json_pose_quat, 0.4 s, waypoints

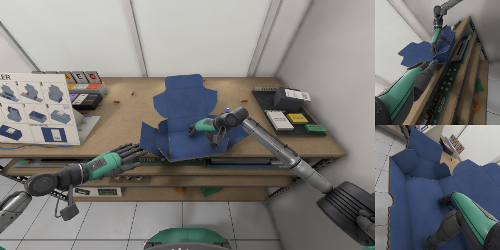R 491 -62 834, 2 3 -100, 55 84 3, 96, tips 15 -13 122, 21 104 125, 4 106 124, -12 107 121, -28 104 103. L 336 224 849, 21 -22 -95, -66 69 -30, 29, tips 56 -104 74, 27 -143 97, 4 -152 104, -18 -147 96, -40 -123 85. Base. Head 0 42. Camera 119 0 1334, 68 0 -73, 0 -100 0
{"right": {"position": [0.491, -0.062, 0.834], "rotation": [0.005, 0.285, 0.958, 0.015], "gripper": 0.096, "thumb": [0.015, -0.013, 0.122], "index": [0.021, 0.104, 0.125], "middle": [0.004, 0.106, 0.124], "ring": [-0.012, 0.107, 0.121], "little": [-0.028, 0.104, 0.103]}, "left": {"position": [0.336, 0.224, 0.849], "rotation": [0.057, -0.368, 0.917, -0.143], "gripper": 0.029, "thumb": [0.056, -0.104, 0.074], "index": [0.027, -0.143, 0.097], "middle": [0.004, -0.152, 0.104], "ring": [-0.018, -0.147, 0.096], "little": [-0.040, -0.123, 0.085]}, "base": [0.000, 0.000, 0.000], "head": [0.001, 0.733]}

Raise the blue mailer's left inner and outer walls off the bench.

{"right": {"position": [0.489, -0.062, 0.825], "rotation": [-0.003, 0.281, 0.960, 0.002], "thumb": [0.016, -0.011, 0.123], "index": [0.021, 0.106, 0.124], "middle": [0.004, 0.107, 0.126], "ring": [-0.013, 0.108, 0.121], "little": [-0.028, 0.105, 0.102]}, "left": {"position": [0.388, 0.204, 0.893], "rotation": [0.027, -0.236, 0.963, -0.125], "gripper": 0.031, "thumb": [0.056, -0.103, 0.075], "index": [0.027, -0.144, 0.097], "middle": [0.005, -0.156, 0.100]}}
